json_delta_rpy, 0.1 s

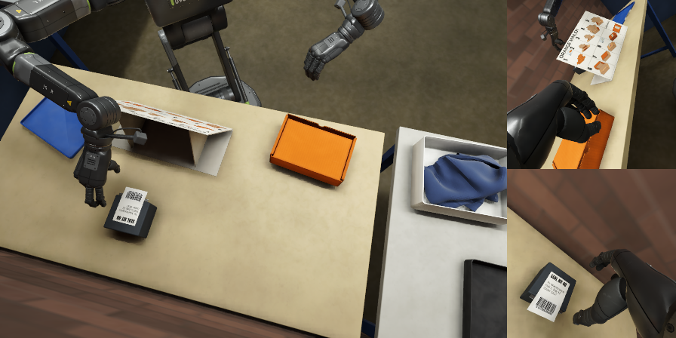R 541 -438 1034, 3 -20 -98, 77 -62 15, 88, tips 15 -4 124, 24 97 125, 6 100 125, -10 40 67, -21 39 60. L 425 266 989, 17 -26 -95, 4 97 -25, 10, tips 15 -34 124, 21 -59 125, 4 -59 125, -13 -60 122, -27 -62 109. Base. Camera 910 -153 1818, -30 12 -95, 41 91 -2

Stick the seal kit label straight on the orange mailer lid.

{"right": {"position": {"x": 0.8, "y": -0.1, "z": -17.3}, "thumb": {"thumb_x": 0.1, "thumb_y": -0.1, "thumb_z": 1.1}, "middle": {"middle_x": 0.0, "middle_y": -1.5, "middle_z": 0.0}}, "left": {"grip": 0.11}}
